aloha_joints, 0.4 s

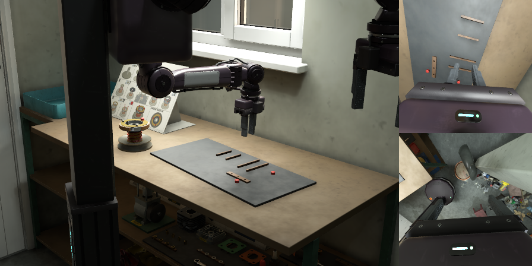R joints 147 4 125 116 31 36 148, 343 -496 1227, 0 0 -100, 0 -100 0, 110. L joints 6 2 15 85 -12 -93 115, 471 318 923, -3 1 -100, 89 46 -2, 30. Torso joints 940. Base. Camera -236 -1201 1466, 31 90 -31, 94 -33 0
[0.111, 0.033, 0.258, 1.477, -0.214, -1.617, 2.008, 0.27, 2.562, 0.072, 2.179, 2.029, 0.541, 0.628, 2.586, 1.00, 0.940, 0.000, 0.000, 0.000]

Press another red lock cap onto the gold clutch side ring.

[0.182, 0.035, 0.043, 1.302, -0.321, -1.482, 1.936, 0.27, 2.561, 0.073, 2.179, 2.029, 0.541, 0.627, 2.586, 1.00, 0.940, 0.000, 0.000, 0.000]
